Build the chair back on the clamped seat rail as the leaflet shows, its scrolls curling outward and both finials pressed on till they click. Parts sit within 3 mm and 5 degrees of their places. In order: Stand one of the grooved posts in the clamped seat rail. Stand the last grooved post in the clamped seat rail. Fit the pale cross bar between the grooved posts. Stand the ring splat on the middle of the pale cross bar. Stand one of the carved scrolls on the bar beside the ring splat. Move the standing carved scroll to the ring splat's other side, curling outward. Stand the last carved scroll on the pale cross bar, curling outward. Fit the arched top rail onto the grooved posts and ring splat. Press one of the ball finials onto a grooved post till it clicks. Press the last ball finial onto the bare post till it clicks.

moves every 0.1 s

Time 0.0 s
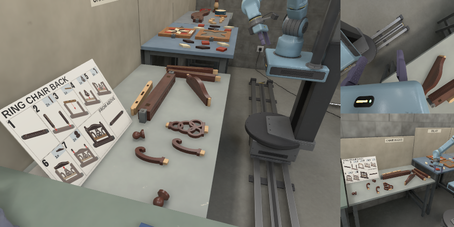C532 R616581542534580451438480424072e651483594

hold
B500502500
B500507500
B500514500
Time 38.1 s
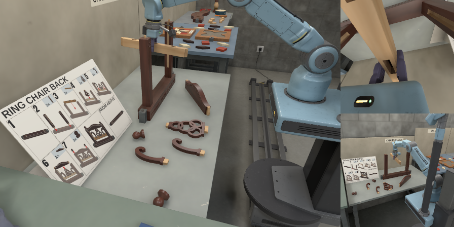C532 R481580511492600499467496406023e564517494

R506469496498530502500
R507471497498530501500
R508473498497530500500
R509475501497530499500
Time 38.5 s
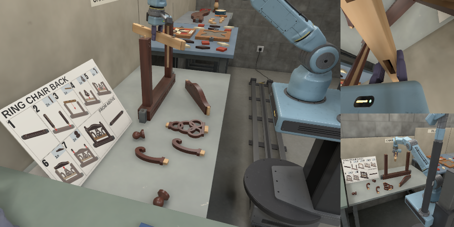C532 R484568510490600500429493430023e568511490

R510475503497531499500
R510478505497531498500
R511479507498531497500
R512481507498531496500
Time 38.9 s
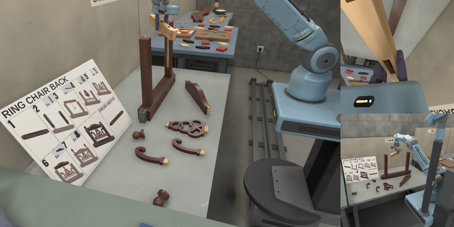C532 R488559512492600499406493466023e570508489

R512484507498531496500
R512488509499530496500
R511491509499528497500
R508499506500520498500
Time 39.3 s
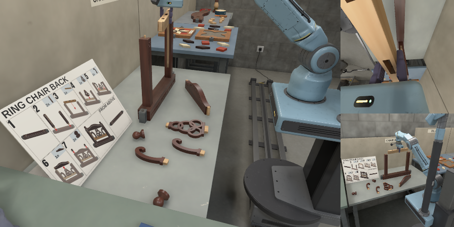C532 R493552516498600500401498516023e571507488

R505506504500512498500
R503507502500505499500
R501505501
R500503500500500500500
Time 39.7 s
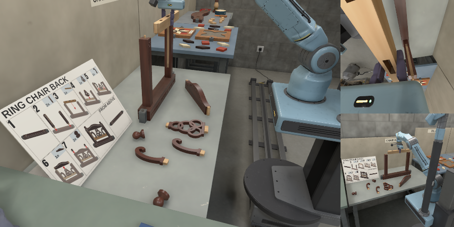C532 R495554517500600500404500527023e571507488

hold
hold
hold
hold
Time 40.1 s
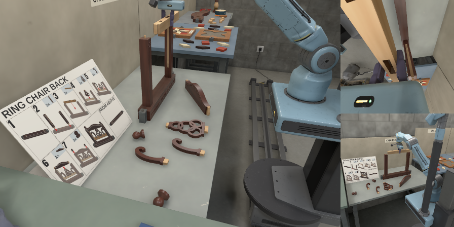C532 R495555517500600500404500527023e571507488

R494499502501500499500
R488498505
R482499507502499499500
R481499509503499499500
